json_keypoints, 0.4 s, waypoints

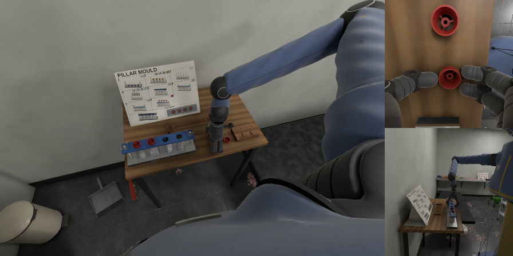R 510 -310 10, 1 1 -100, -98 22 0, 34, tips 0 -28 158, 15 28 160, -15 28 160. Head -22 53. Camera 124 -36 781, 55 -22 -81, -38 -92 0
{"arm": {"points": [509.5, -310.7, 129.7, 536.3, -316.0, 9.8, 484.0, -304.1, 9.5], "thumb": [0.0, -28.1, 158.4], "index": [15.2, 28.0, 159.9], "middle": [-15.2, 28.0, 159.8]}, "head": [-0.390, 0.932]}

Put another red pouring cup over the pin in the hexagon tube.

{"arm": {"points": [509.5, -310.7, 129.7, 531.5, -314.9, 9.7, 488.8, -305.2, 9.6], "thumb": [0.0, -24.4, 158.5], "index": [15.2, 20.5, 159.9], "middle": [-15.2, 20.8, 159.8]}}
